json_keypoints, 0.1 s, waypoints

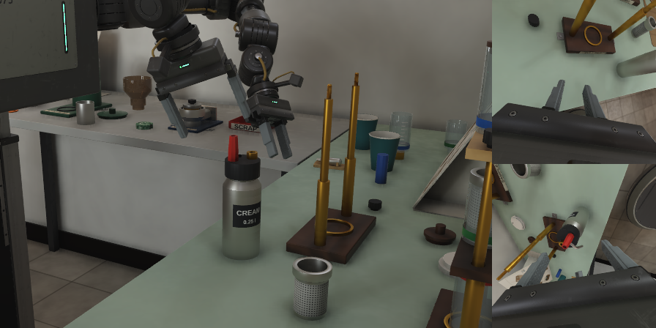R 541 -15 239, 25 33 -91, -88 -32 -35, 100. L 520 290 110, 50 -37 -79, -29 -92 24, 35. Camera 1044 -827 454, -46 84 -29, 88 48 2
{"right": {"points": [512.0, -54.1, 348.5, 594.1, 4.6, 260.2, 488.7, -33.7, 217.9]}, "left": {"points": [460.0, 333.7, 204.5, 511.6, 264.2, 116.8, 527.8, 315.5, 103.2]}}

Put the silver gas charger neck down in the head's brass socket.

{"right": {"points": [497.0, -76.5, 324.0, 558.5, 23.4, 259.1, 517.2, -66.7, 191.8]}, "left": {"points": [488.8, 439.4, 234.1, 523.9, 385.3, 129.2, 527.8, 439.3, 117.3]}}
